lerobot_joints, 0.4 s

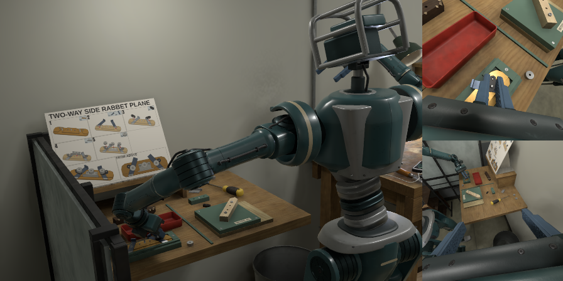R joints 87 60 -46 86 -53 92 -50, 466 -248 456, 14 81 -58, 99 -7 14, 110. L joints 106 103 -136 78 -38 62 -106, 303 544 42, 37 -56 -74, -83 -56 0, 13. Torso joints 483. Base. Camera -957 913 714, 88 -40 -27, -42 -90 -5
{"right_j1.pos": 86.6, "right_j2.pos": 59.8, "right_j3.pos": -46.2, "right_j4.pos": 86.1, "right_j5.pos": -52.5, "right_j6.pos": 92.0, "right_j7.pos": -49.6, "right_grip.pos": 100, "left_j1.pos": 105.6, "left_j2.pos": 103.0, "left_j3.pos": -136.0, "left_j4.pos": 77.9, "left_j5.pos": -38.3, "left_j6.pos": 61.9, "left_j7.pos": -105.7, "left_grip.pos": 11, "t1.pos": 483.3, "forward.pos": 0.0, "left.pos": 0.0, "turn_left.pos": 0.0}

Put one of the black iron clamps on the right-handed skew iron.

{"right_j1.pos": 86.6, "right_j2.pos": 59.7, "right_j3.pos": -46.2, "right_j4.pos": 86.1, "right_j5.pos": -52.5, "right_j6.pos": 92.0, "right_j7.pos": -49.6, "right_grip.pos": 100, "left_j1.pos": 105.7, "left_j2.pos": 102.9, "left_j3.pos": -136.4, "left_j4.pos": 77.8, "left_j5.pos": -38.0, "left_j6.pos": 61.7, "left_j7.pos": -106.0, "left_grip.pos": 21, "t1.pos": 483.2, "forward.pos": -0.1, "left.pos": 0.0, "turn_left.pos": 0.0}
